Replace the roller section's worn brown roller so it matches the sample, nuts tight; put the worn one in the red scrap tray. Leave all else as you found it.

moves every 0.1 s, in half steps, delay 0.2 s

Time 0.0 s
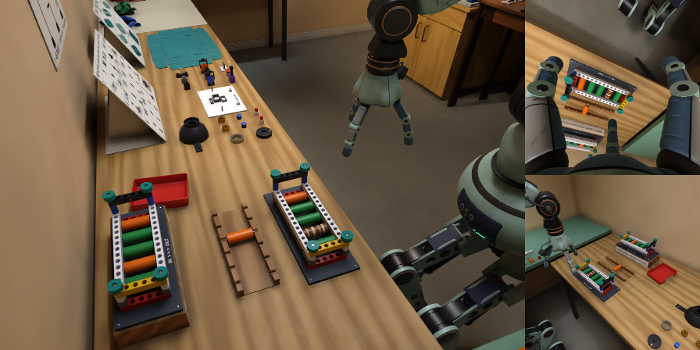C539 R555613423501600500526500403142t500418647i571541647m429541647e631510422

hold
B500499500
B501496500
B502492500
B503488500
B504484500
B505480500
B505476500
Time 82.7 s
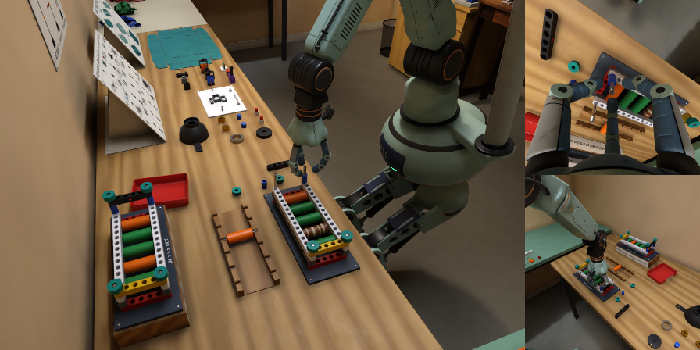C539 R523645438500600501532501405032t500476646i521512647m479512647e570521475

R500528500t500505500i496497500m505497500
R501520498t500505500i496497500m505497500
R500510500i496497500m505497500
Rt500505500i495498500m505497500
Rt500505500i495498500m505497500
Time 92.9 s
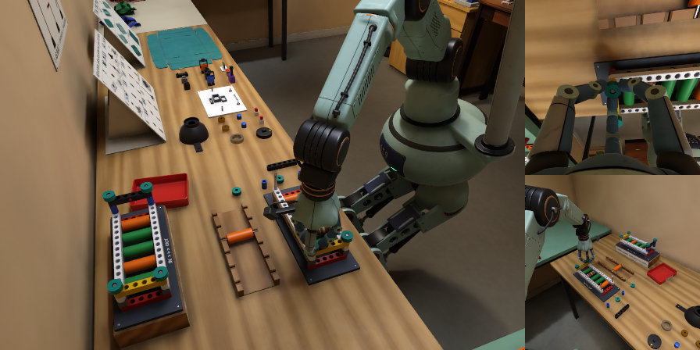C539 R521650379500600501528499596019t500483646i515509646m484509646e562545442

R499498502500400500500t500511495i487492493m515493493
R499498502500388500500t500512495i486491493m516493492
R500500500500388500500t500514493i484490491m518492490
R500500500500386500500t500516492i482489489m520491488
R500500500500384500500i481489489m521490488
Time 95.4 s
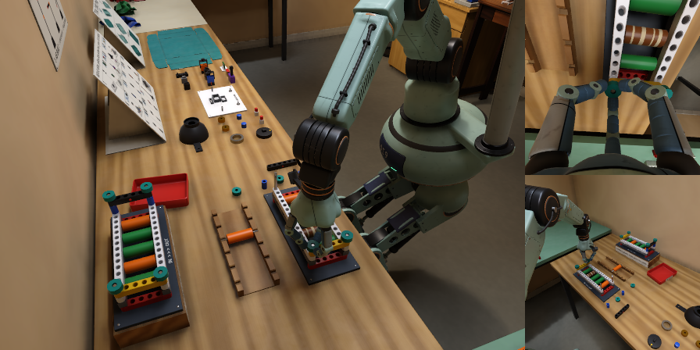C539 R521649379500600500600500503019t500483646i515509646m485510646e562545442

R501500503500432500500
hold
hold
hold
R501498503500502500500t500508496i490495495m511496495
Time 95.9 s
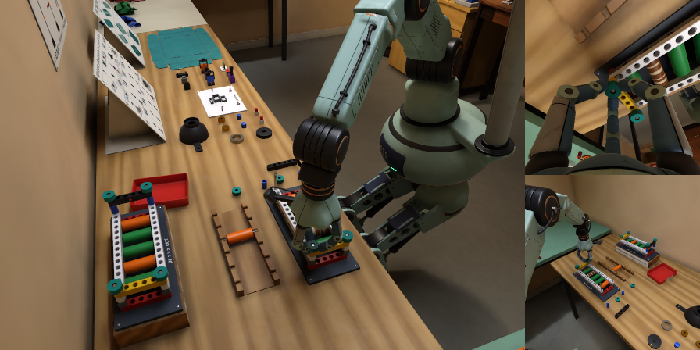C539 R521649378501600500573499569019t500483646i515509646m485510646e562545442

R501498503500506500500t500499500i499500500m501500500
R499500502500516500500t500498500i502501500m498501500
R499500502500530500500t500496500i503502500m497502500
R500500500500564500500t500494500i505503500m495503500
R500500500500596500500t500494500m494502500
R500500500500612500500t500496500m497501500
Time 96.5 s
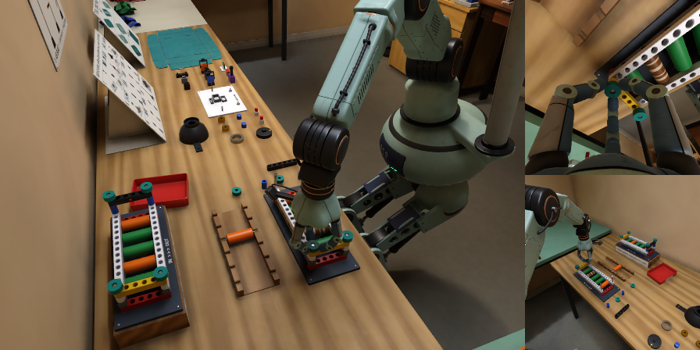C539 R521649379501600500580499559024t500480647i517510646m483511646e562545442

R500500500500616500500t500499500
R500500500500616500500
R500500500500614500500
R500500500501616498500
R500500500501614498500
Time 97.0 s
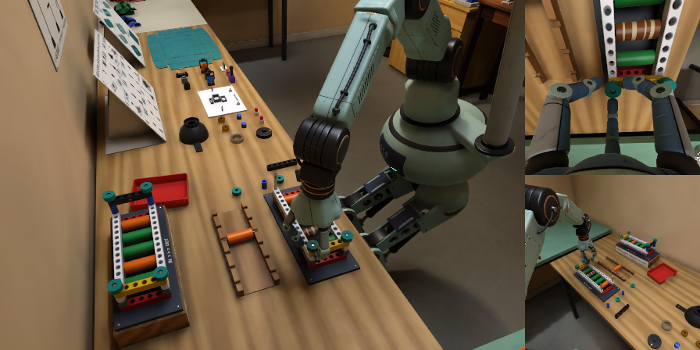C539 R521649379500600500593500464034t500475647i521512647m478513646e562545442

R500500500500614500500
R501500498500614500500
R500500500500614500500
R500500500500614500500
R500500500500616500500
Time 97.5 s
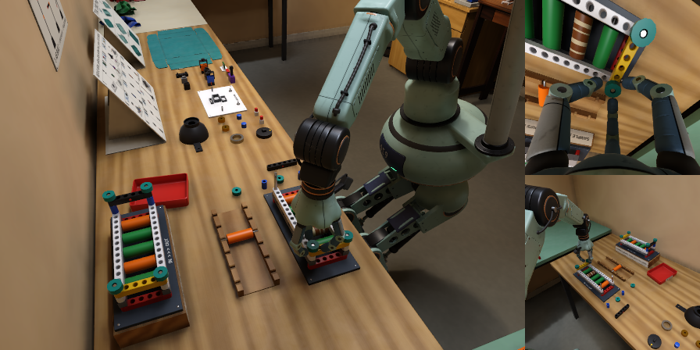C539 R521649379500600500511500401033t500475647i521512647m478513646e562545442

R500500500500616500500
R500500500500614500500
R500500500500612500500
R500500500500614500500
R500500500500614500500
